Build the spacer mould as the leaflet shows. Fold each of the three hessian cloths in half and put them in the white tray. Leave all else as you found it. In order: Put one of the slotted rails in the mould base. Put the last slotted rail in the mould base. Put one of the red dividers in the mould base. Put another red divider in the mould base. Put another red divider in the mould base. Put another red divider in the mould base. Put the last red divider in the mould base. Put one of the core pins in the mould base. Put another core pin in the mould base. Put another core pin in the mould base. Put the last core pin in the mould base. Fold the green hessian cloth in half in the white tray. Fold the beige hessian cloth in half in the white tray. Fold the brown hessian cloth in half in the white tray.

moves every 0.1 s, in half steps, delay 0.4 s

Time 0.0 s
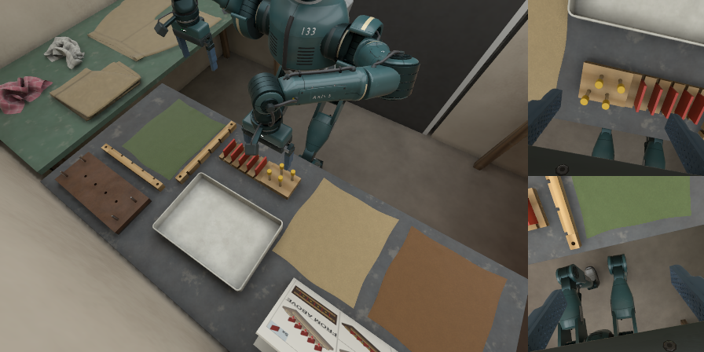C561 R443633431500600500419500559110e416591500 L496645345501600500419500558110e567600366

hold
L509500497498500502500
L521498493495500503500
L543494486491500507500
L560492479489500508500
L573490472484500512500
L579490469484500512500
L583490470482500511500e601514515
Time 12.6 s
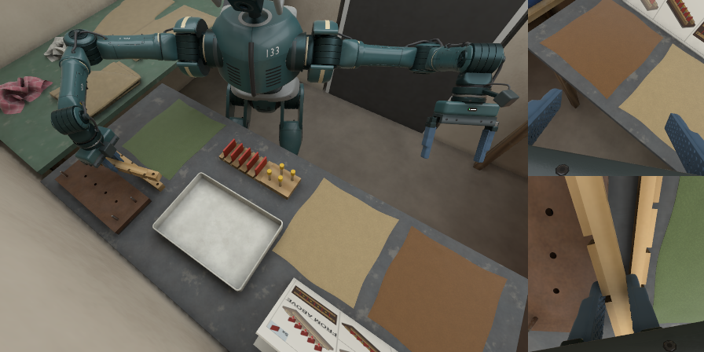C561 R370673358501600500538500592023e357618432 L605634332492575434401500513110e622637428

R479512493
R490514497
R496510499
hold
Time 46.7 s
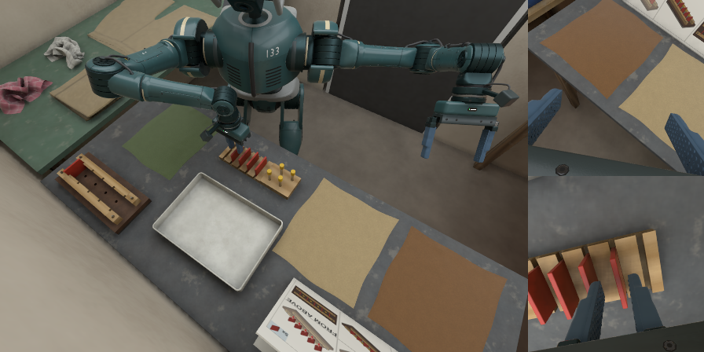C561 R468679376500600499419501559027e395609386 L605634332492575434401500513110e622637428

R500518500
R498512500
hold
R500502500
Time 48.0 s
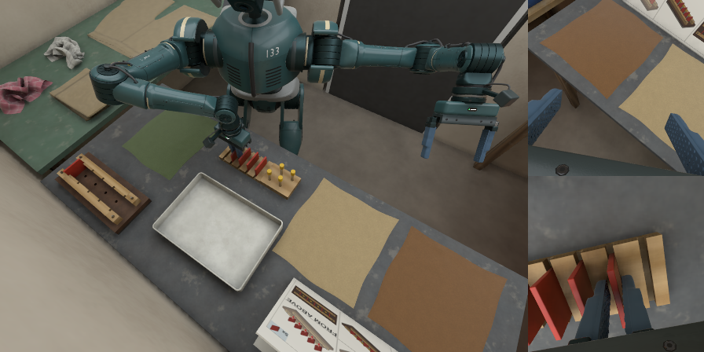C561 R468686376500600500419500559010e395613384 L605634332492575434401500513110e622637428

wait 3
R500484500
R500466500
R498444500
R492434499e489464521
R465446493
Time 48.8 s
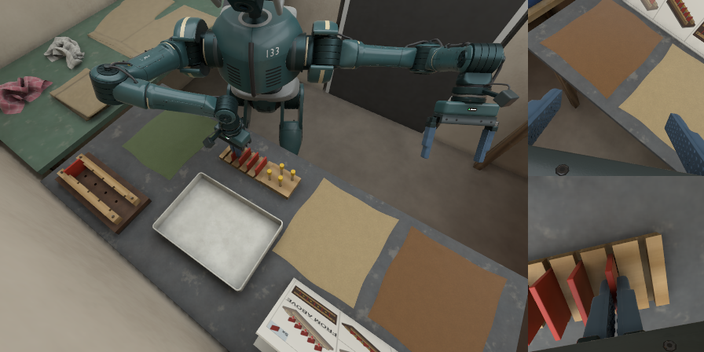C561 R468686377500600500419500559005e395612384 L605634332492575434401500513110e622637428

R437468489
R415488487
R405496486
R403500484
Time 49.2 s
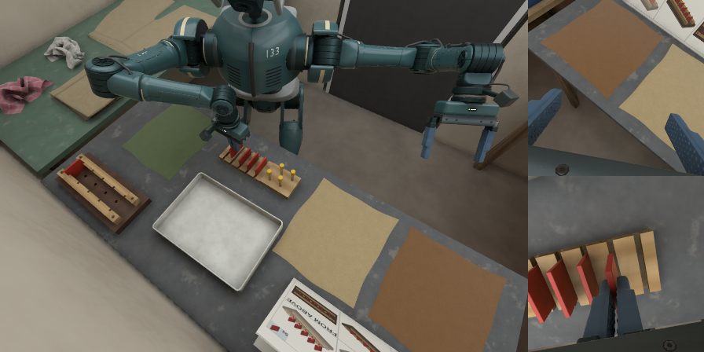C561 R467676376500600500419500559005e394608387 L605634332492575434401500513110e622637428

R403500484e438516564
R403498484500502502500
R403496484
R403498484
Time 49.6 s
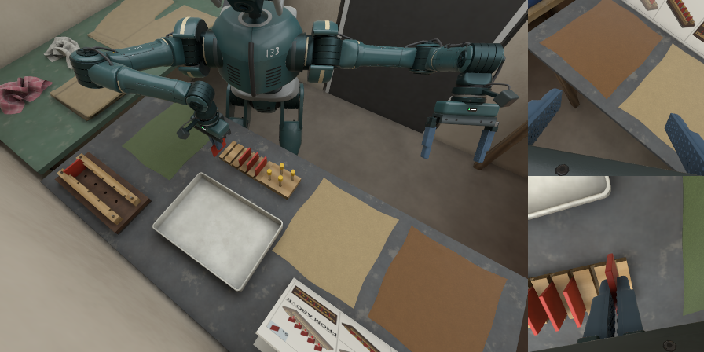C561 R449672373501600500419501559005e376611400 L605634332492575434401500513110e622637428

R403500484
R405498484
R405498484e474516553
R403498484e479516547
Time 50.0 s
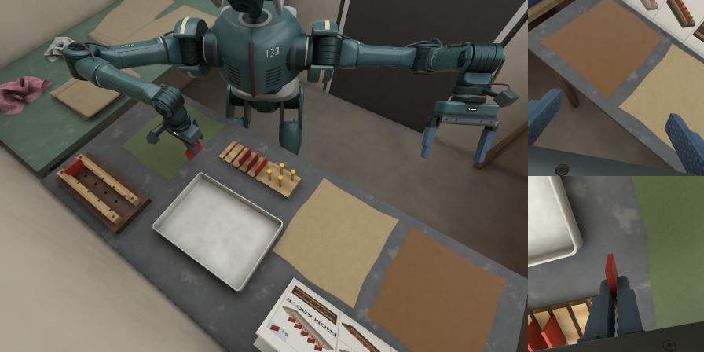C561 R431671370500600500419500559005e367614410 L605634332492575434401500513110e622637428

R403498484e484512542
R403498484
R406498482
R403498484
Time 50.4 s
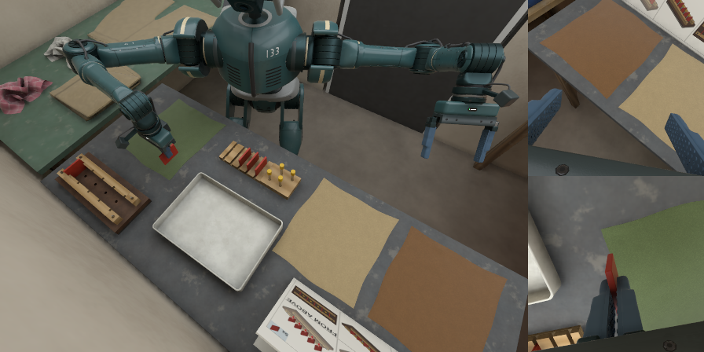C561 R411671367501600501419500559005e360619422 L605634332492575434401500513110e622637428

R403498484
R403498484
R403500484
R403498484
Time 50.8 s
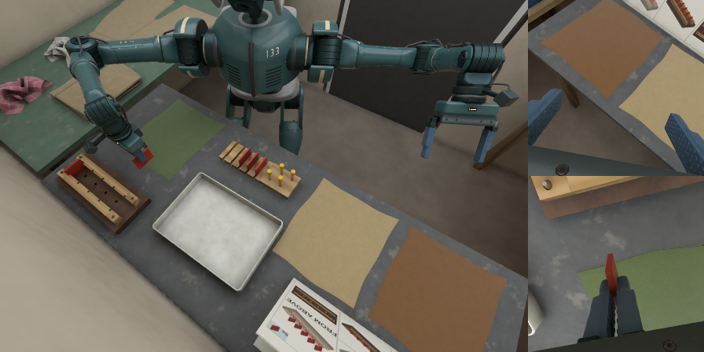C561 R391671364500600501419500559005e357622430 L605634332492575434401500513110e622637428

R405498484
R405498484e503494490
R405500484e505492482
R419502484e506494485
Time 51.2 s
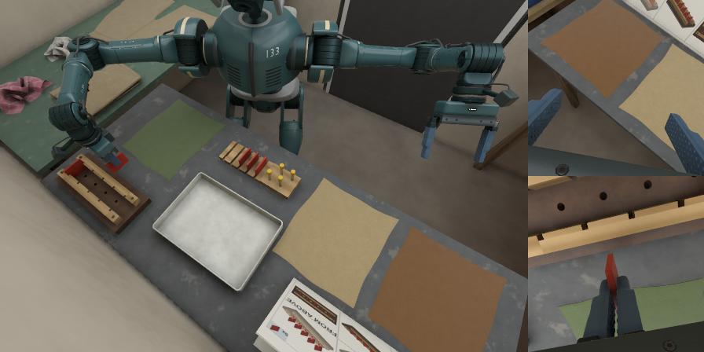C561 R368670360501600501419500559005e356624433 L605634332492575434401500513110e622637428

R439510489
R465516493
R486518496
R496514497
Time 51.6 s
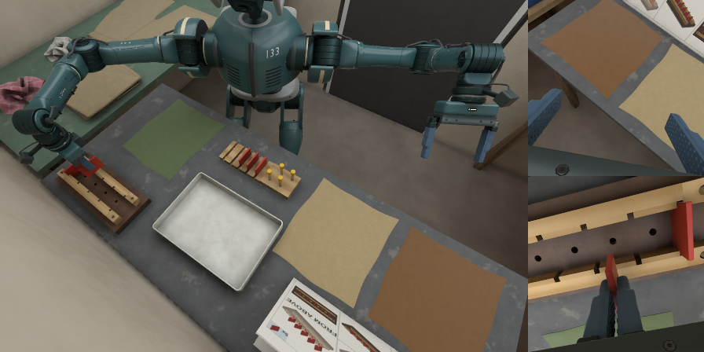C561 R350670357501600501419500559005e357623431 L605634332492575434401500513110e622637428

hold
hold
hold
R502500500
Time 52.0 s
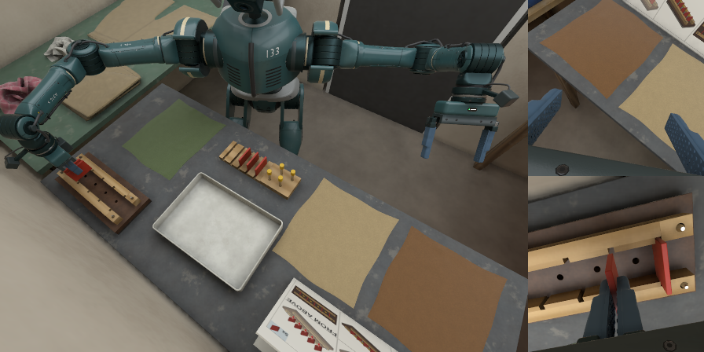C561 R342673356500600501419500559005e357623428 L605634332492575434401500513110e622637428

R502504500
R500508500
R500510502
R500510502
R500510500
R500510500
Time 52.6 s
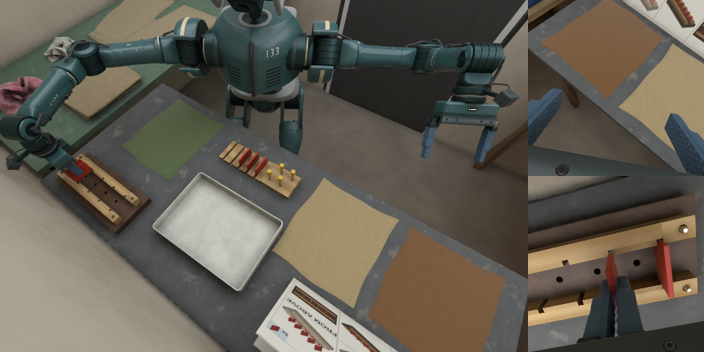C561 R342674355500600501419500559005e357624428 L605634332492575434401500513110e622637428

R500508500
R500508500
R500508500
R500510500
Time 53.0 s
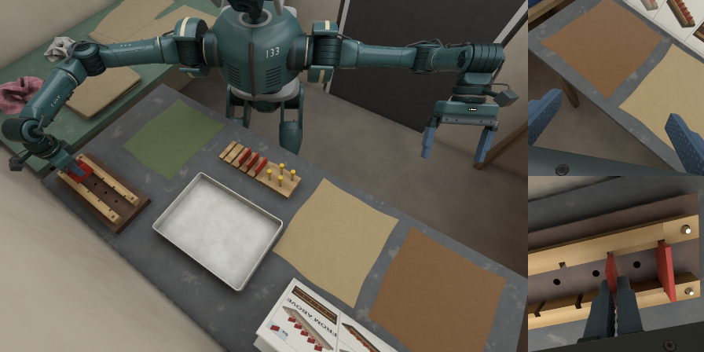C561 R342676356500600501419500559005e357625429 L605634332492575434401500513110e622637428

R500510500
R500510500
R500508500
R500508500
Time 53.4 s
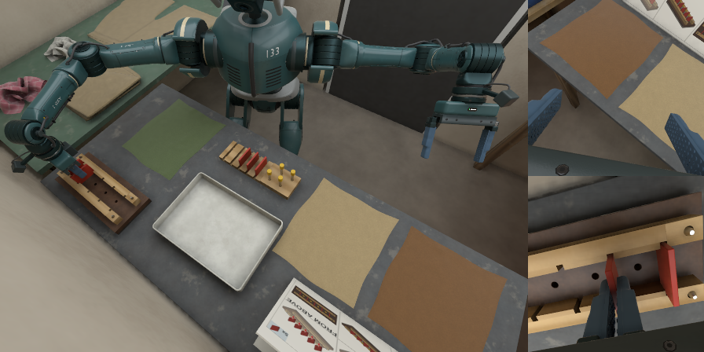C561 R342678356500600501419500559005e357625429 L605634332492575434401500513110e622637428

R500508500
R500510500
R500508500
R500506500
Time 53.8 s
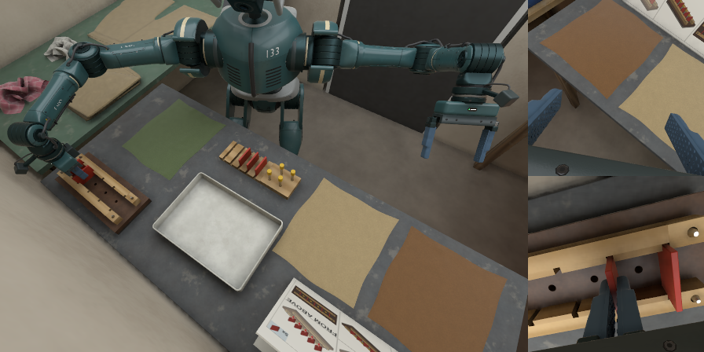C561 R342680356500600501419500559005e357625429 L605634332492575434401500513110e622637428

hold
hold
R500500500
hold
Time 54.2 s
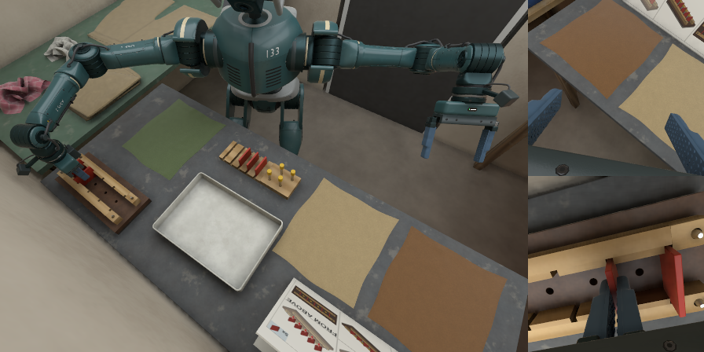C561 R342681356500600501419500559005e357626429 L605634332492575434401500513110e622637428

hold
hold
R500500500500500500519
hold
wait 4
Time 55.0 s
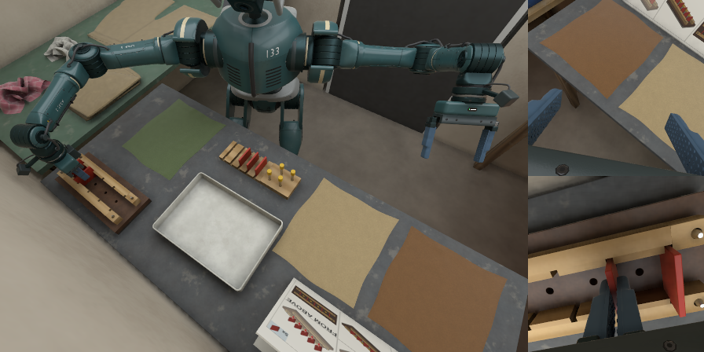C561 R342681356500600501419500559006e357626429 L605634332492575434401500513110e622637428

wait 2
R500486500
R502470500498500502500
R512454500
R526450502
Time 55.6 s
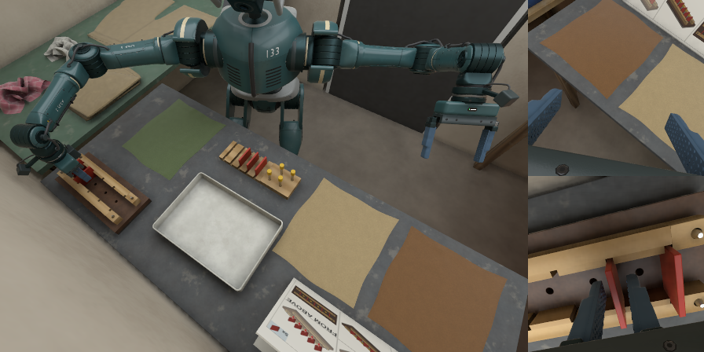C561 R342681356500600501419500559024e357626429 L605634332492575434401500513110e622637428

R556464506
R583486510
R597498512
R601500513500500498500
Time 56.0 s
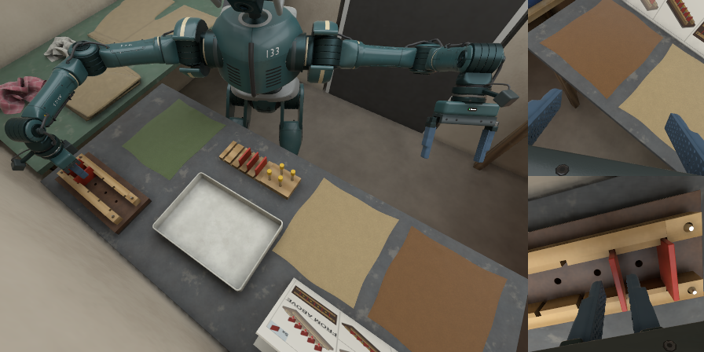C561 R343675356499600500419500559024e357625430 L605634332492575434401500513110e622637428

R603502513
R603502513e503490494
R603502511
R601500511
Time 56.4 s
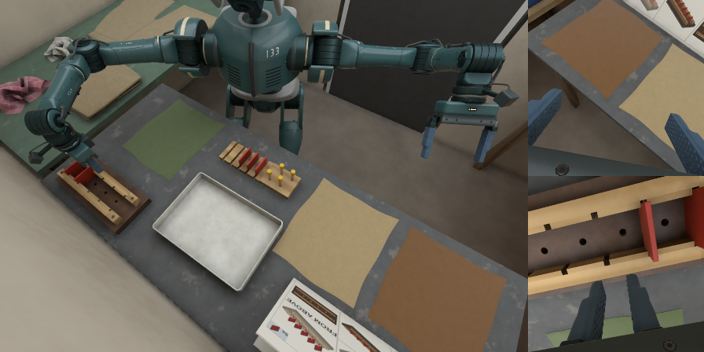C561 R360671358499600499419499559024e356624432 L605634332492575434401500513110e622637428

R603500511
R601500513
R601502513
R601502511e519478456
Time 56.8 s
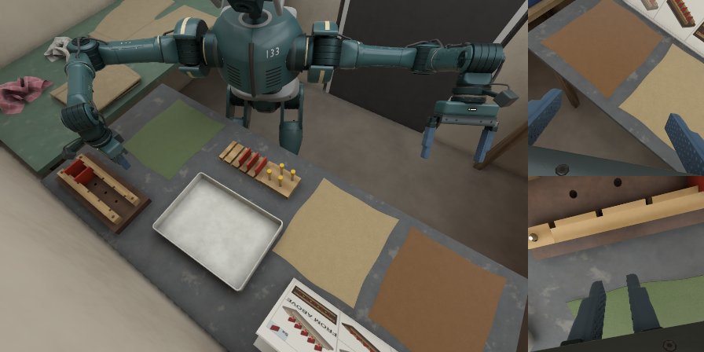C561 R382671360499600499419500559024e357623432 L605634332492575434401500513110e622637428

R601500511
R601500513
R601502513
R601500511
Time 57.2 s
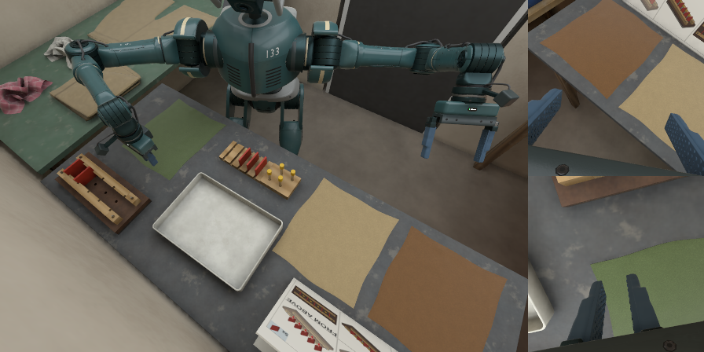C561 R403672363499600499419500559024e359621425 L605634332492575434401500513110e622637428

R601498511e548476436
R603500513e556470436
R599500513
R599500511500500498503
